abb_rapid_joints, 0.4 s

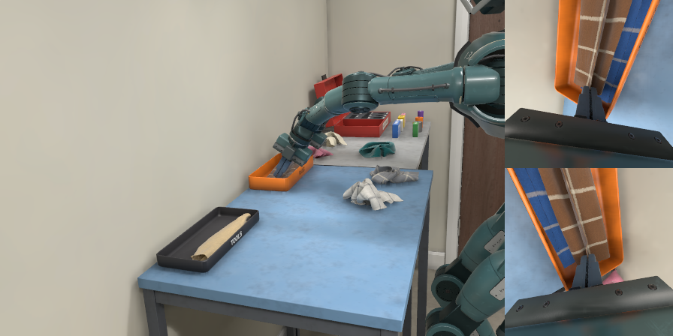R joints 77 29 -91 66 -121 55 -43, 674 -198 44, 52 0 -86, 86 1 52, 2. L joints 89 3 -115 56 70 -52 -22, 663 22 49, 54 1 -84, -84 1 -54, 2. Torso joints 373. Base. Camera 124 1398 499, 40 -87 -28, -92 -40 -7
T_ROB_R: MoveAbsJ [76.6,29.4,-90.5,66.4,-120.5,55.4,-43.4], vmax, fine, tool0;
T_ROB_R: g_MoveTo 1.8;
T_ROB_L: MoveAbsJ [88.5,2.8,-115.4,56.4,70.4,-51.7,-21.8], vmax, fine, tool0;
T_ROB_L: g_MoveTo 1.7;
Set_torso [372.9];
Set_base [0.0,0.0,0.0];

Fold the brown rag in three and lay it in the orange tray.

T_ROB_R: MoveAbsJ [76.5,30.2,-90.9,68.1,-122.1,55.1,-41.8], vmax, fine, tool0;
T_ROB_R: g_MoveTo 0.0;
T_ROB_L: MoveAbsJ [88.7,3.3,-115.8,57.8,69.3,-51.5,-20.1], vmax, fine, tool0;
T_ROB_L: g_MoveTo 0.0;
Set_base [0.0,0.2,0.0];
